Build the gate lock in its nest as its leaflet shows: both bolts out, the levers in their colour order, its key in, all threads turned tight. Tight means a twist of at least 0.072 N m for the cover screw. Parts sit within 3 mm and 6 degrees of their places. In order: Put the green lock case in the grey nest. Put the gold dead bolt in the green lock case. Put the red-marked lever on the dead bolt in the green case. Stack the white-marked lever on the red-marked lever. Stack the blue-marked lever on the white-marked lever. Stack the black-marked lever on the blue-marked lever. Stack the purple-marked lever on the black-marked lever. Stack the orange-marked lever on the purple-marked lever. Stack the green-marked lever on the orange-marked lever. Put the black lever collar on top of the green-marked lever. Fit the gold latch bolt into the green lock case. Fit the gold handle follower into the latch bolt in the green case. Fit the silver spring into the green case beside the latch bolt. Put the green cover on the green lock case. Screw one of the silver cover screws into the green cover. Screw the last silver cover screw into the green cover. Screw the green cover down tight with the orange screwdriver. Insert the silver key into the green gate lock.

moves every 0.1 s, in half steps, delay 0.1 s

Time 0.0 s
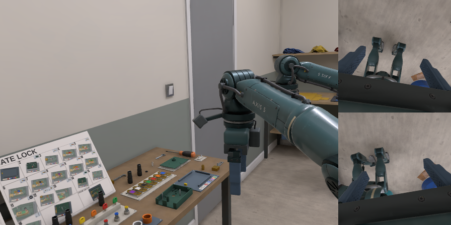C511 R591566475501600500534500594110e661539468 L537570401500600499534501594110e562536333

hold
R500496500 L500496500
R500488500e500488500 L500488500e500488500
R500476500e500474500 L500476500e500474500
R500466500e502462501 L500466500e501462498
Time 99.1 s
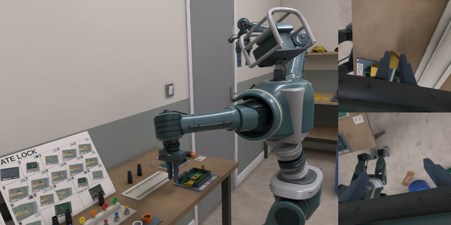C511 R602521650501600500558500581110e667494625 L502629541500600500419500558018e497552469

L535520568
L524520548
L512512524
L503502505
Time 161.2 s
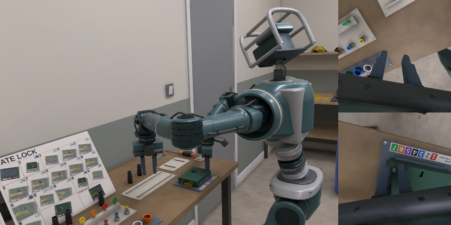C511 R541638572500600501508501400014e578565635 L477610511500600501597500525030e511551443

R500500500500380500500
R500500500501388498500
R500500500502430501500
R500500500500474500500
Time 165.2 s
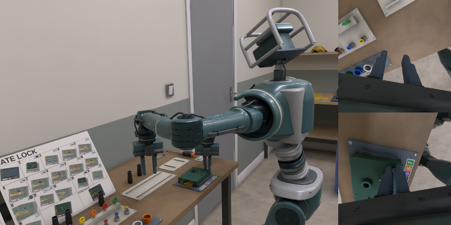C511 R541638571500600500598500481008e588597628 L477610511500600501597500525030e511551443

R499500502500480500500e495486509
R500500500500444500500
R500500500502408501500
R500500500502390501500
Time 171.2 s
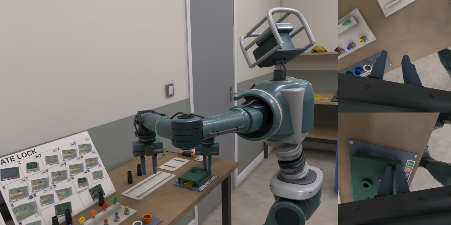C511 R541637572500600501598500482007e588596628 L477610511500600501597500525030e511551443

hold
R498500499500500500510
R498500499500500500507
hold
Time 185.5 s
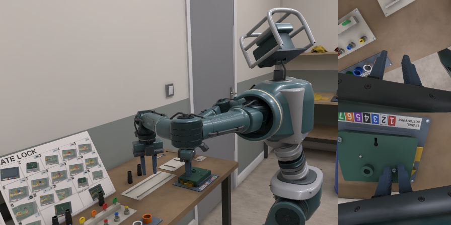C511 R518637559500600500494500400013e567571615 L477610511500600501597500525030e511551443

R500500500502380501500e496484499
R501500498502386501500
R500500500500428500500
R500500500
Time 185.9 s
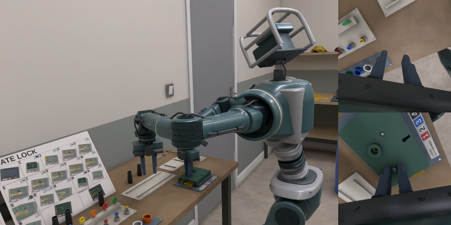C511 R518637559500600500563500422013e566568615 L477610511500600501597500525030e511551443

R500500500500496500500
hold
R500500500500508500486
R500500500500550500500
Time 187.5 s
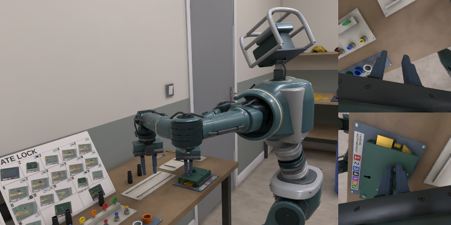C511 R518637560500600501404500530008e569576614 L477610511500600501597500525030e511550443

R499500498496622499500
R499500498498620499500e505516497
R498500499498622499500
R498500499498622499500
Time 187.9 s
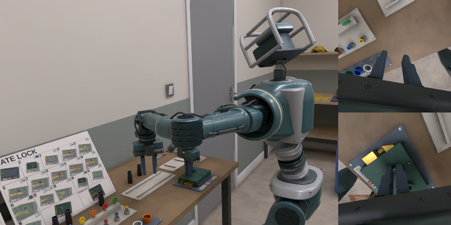C511 R518637560500600500463500593008e570581613 L477610511500600500597500525030e511551443

R498500499498622499500
R498500499498624499500e506520493
R498500501498622499500
R498500501498624499500
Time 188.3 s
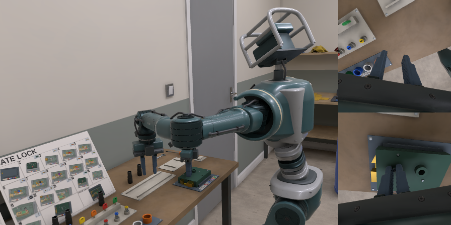C511 R518637559501600500549500587008e571585612 L477610511500600501597500525030e511551443

R498500501500622500500
R499500502500622500500
R499500502500620500500e509524488
R499500502500622500500
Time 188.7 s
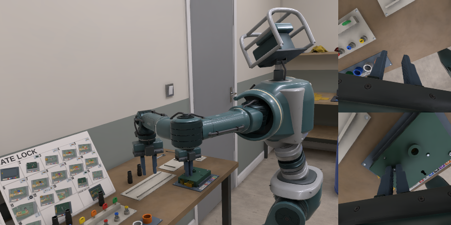C511 R518637559500600500599500517008e573591609 L477610511500600501597500525030e511551443

R499500502500614500500
R499500502500574500500
R499500502500528500500
hold
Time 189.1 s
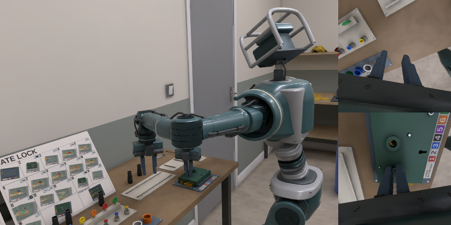C511 R518637559500600500593500463008e575595606 L477610511500600501597500525030e511551443

hold
R501500502500450500510e494484515
R501500502502402501506
R500498500502378501500
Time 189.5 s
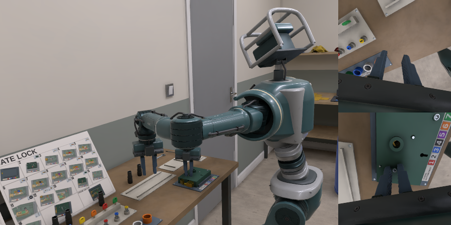C511 R518637560500600500600500496017e574592609 L477610511500600500597500525030e511551443

R501498498500378500500
R501500498500378500500e491470516
R500500500500378500500
R500500500502380501500
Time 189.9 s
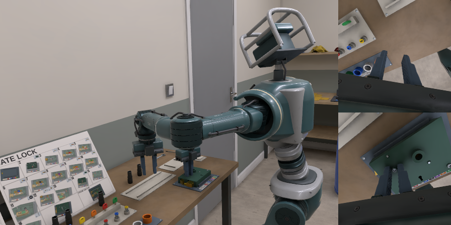C511 R518637560500600500566500575014e572586611 L477610511500600501597500525030e511550443

R500500500502382501500
R500500500502378501500
R500500500500378500500e493474511
R500500500500380500500
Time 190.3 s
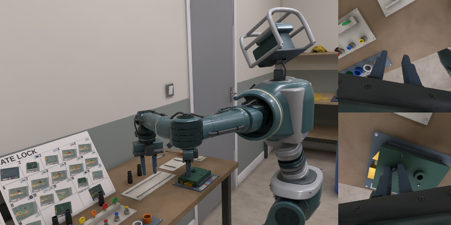C511 R518637560500600500485500599014e570582613 L477610511500600501597500525030e511551443

R500500500500380500500
R501500498502380501500
R500498500501378502500
R501500498502378501500e495476505
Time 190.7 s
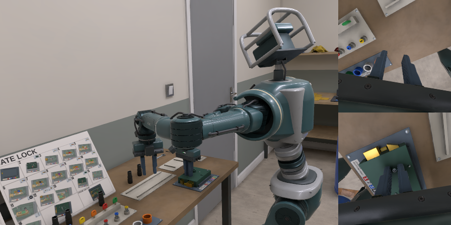C511 R518637559500600500414500552014e569578614 L477610511500600501597500525030e511551443

R500500500502380501500
R500500500500380500500
R500500500500380500500
R500500500502378501500
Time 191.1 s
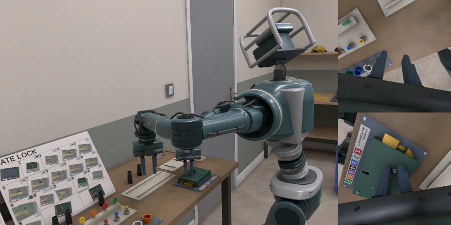C511 R518637560500600500406500467014e568574615 L477610511500600501597500525030e511551443

R501500498501380502500e494480500
R500500500499380502500
R499500502500378500500
R500500500502380501500
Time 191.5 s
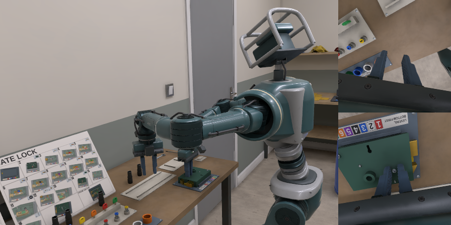C511 R518637560500600500465500406014e567571615 L477610511500600501597500525030e511551443

R501498498501380502500
R501500498501380502500e498486501
R500500500502386501500
R500500500500428500500
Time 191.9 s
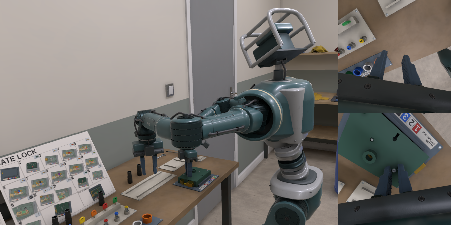C511 R518637559500600500548500412014e567569615 L477610511500600501597500525030e511551443

R500500500500472500500
hold
R500500500500500500500
hold
R500500500500508500486
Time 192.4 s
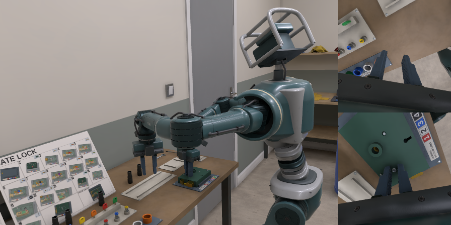C511 R518637560500600500558500419014e567569615 L477610511500600501597500525030e511551443

R500500500500548500500
R500500500498594499500
R501500498498616499500e502506501
R501500498499620498500
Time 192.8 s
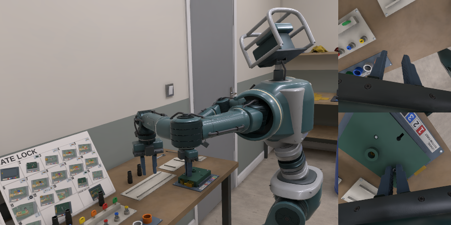C511 R518637560500600500517500401008e567570615 L477610511500600501597500525030e511551443

R501500498499620498500
R501500498498622499500
R501500498498620499500
R501500498498620499500e504510501
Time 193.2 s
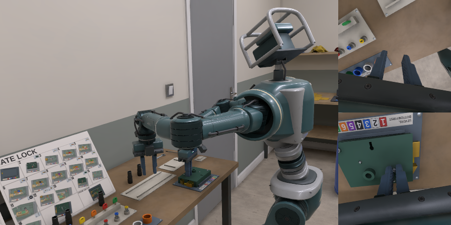C511 R518637560500600501435501424008e568573615 L477610511500600501597500525030e511551443

R501500498498620499500
R501500498498620499500
R501500498496620499500
R501500498496620499500e504514499
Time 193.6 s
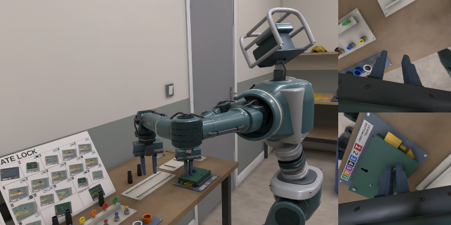C511 R518637560500600501400500500008e568576614 L477610511500600501597500525030e511551443

R501500498498622499500
R501500498498620499500
R500500500498622499500
R500500500498620499500
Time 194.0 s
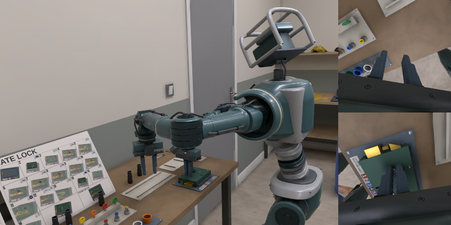C511 R518637560500600500437500577008e569579614 L477610511500600501597500525030e511550443

R500500500498622499500e504518495
R500500500498622499500
R500500500498620499500
R500500500498620499500
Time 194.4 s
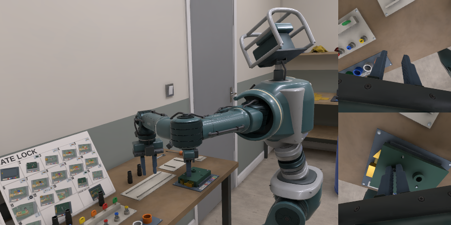C511 R518637560500600501520499598008e571584612 L477610511500600501597500525030e511551443

R500500500498620499500e507522491
R500500500498620499500
R500500500498620499500
R499500502498620499500
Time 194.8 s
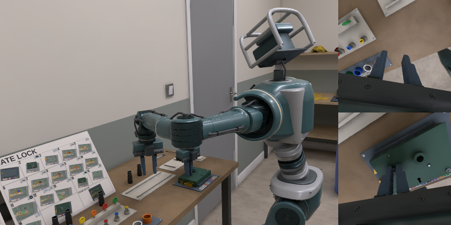C511 R518637559500600501588500547008e572589610 L477610511500600501597500525030e511551443

R499500502498620499500e509524488
R499500502498614499500
R499500502500572500500
hold
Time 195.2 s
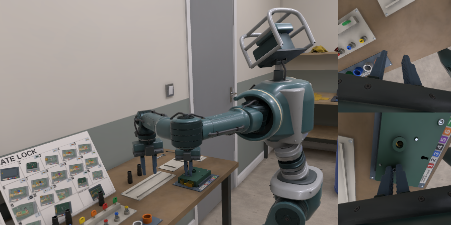C511 R518637559500600500595500468008e574594607 L477610511500600501597500525030e511551443

hold
hold
R500498500502452501510
R500498500502402501506
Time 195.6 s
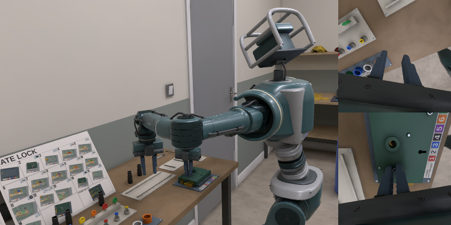C511 R518637559500600500594500466008e574593608 L477610511500600501597500525030e511551443

R500498500502380501500e490468520
R500500500500378500500
R500500500500380500500
R500502500500380500500
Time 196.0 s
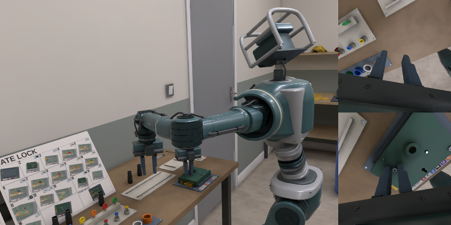C511 R517637560500600500587500550014e572588611 L477610511500600501597500525030e511551443

R501500498502380501500e491470512
R501500498502380501500
R500498500500380500500
R500500500500380500500
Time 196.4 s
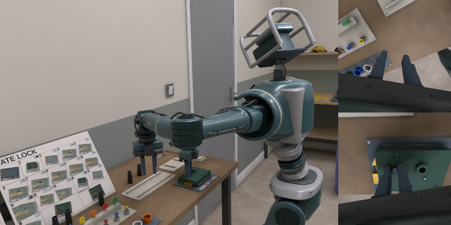C511 R518637559500600500517499598014e570582613 L477610511500600501597500525030e511551443

R500500500499380502500
R500500500502380501500
R500500500502378501500e493474504
R500500500502380501500
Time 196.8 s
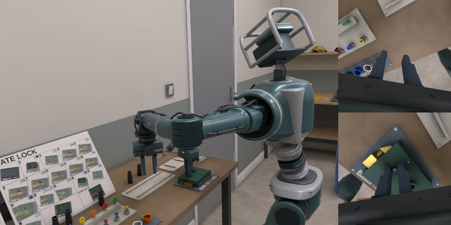C511 R518637559500600500435500576014e569578614 L477610511500600501597500525030e511551443

R500500500500380500500
R501500498500380500500
R500498500501380502500
R500500500501378502500e495482503
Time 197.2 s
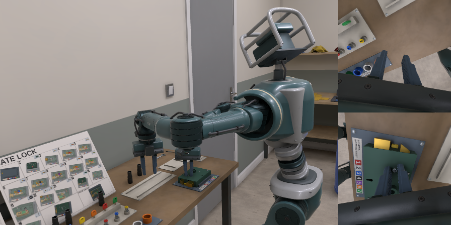C511 R518637559500600500400500499014e568575615 L477610511500600501597500525030e511551443

R500500500502378501500
R500500500502380501500
R500500500500380500500
R500500500500378500500e496482501
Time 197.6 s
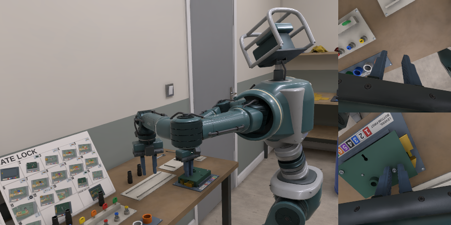C511 R518637560500600500437500422014e567572615 L477610511500600501597500525030e511551443

R500500500501380502500
R500498500501380502500
R500500500500380500500
R500500500502386501500
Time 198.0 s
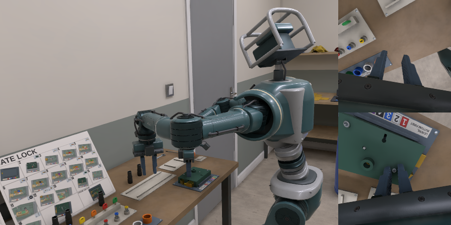C511 R518637560500600500520500402014e567569615 L477610511500600501597500525030e511551443

R500500500502428501500
R501500498500472500500
R500500500
hold
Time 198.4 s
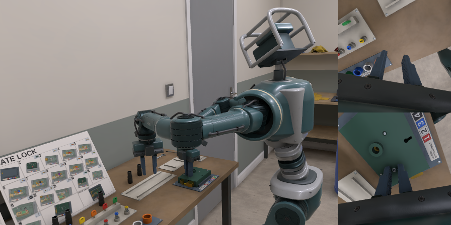C511 R518637559500600500560500420014e567569615 L477610511500600501597500525030e511551443

R500500500500510500486
R500500500500550500500e500498500
R500500500498592499500
R501500498498614499500
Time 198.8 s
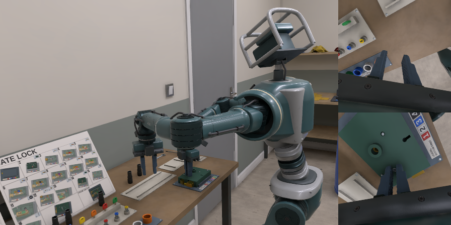C511 R517637560500600500539500408008e567569615 L477610511500600501597500525030e511551443

R501500498498622499500
R501500498498622499500e501508498
R501500498499620498500
R501500498499620498500
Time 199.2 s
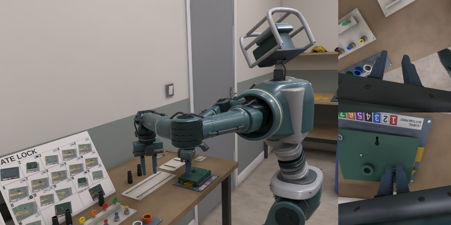C511 R517637560500600500455500411007e567571615 L477610511500600501597500525030e511550443

R501500498498622499500
R501500498498620499500e504512501
R501500498498620499500
R501500498498620499500
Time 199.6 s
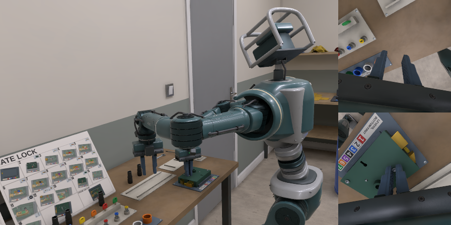C511 R518637560500600501402500479007e568574615 L477610511500600500597500525030e511551443

R501500498498620499500
R501500498498620499500e504514499
R499500498498622499500
R499500498498620499500
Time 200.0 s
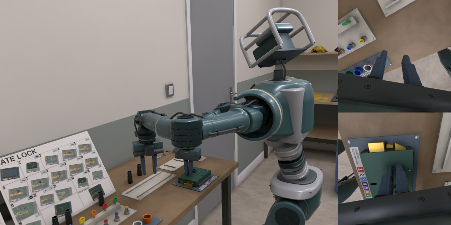C511 R518637560500600501421500561007e569578614 L477610511500600501597500525030e511551443

R498500499498620501500
R498500499498622501500
R498500499498622499500e509518498
R498500499498622499500
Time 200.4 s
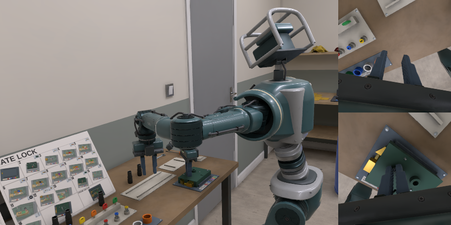C511 R518637560500600501497499600007e570582613 L477610511500600501597500525030e511551443

R498500499498620499500
R498500499498620501500
R498500499498620501500e508522494
R499500502498622499500
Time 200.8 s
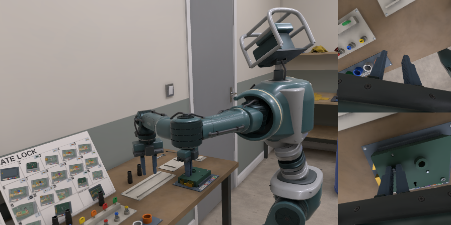C511 R518637559500600500575500566007e572587611 L477610511500600501597500525030e511551443

R499500502498622499500
R499500502500620500500
R499500502500612500500
R499500502500572500500e506512493
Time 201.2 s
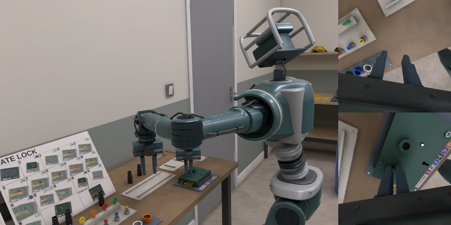C511 R518637559500600500599500485007e574593608 L477610511500600501597500525030e511551443

R499500502500530500500
hold
hold
R499500502500492500510
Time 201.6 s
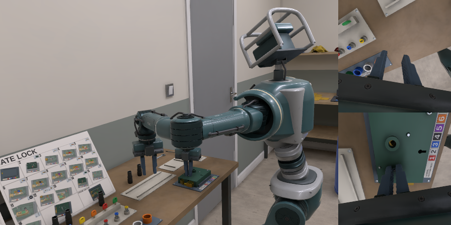C511 R518637559500600500593500463007e574593608 L477610511500600501597500525030e511551443

R499500502500480500506
R500500500500444500500
R501500498502406501500
R502500501502386501500
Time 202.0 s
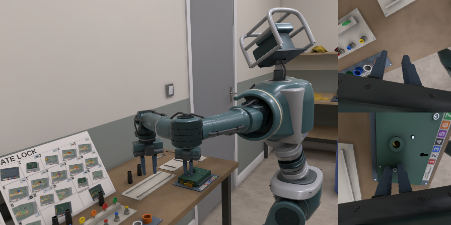C511 R518637559500600500600500490013e573591609 L477610511500600501597500525030e511551443

R500500500500384500500e491470518
R500498500500384500500
R501498498502386501500
R501500498502384501500
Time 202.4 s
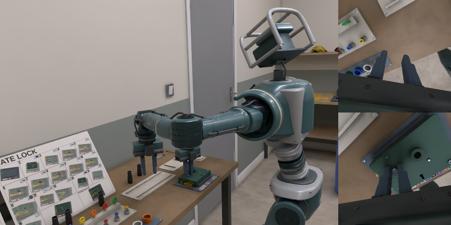C511 R518637560500600500574500567013e571586612 L477610511500600501597500525030e511551443

R500500500500382500500
R500500500500384500500e493474511
R500500500500384500500
R500500500502386501500
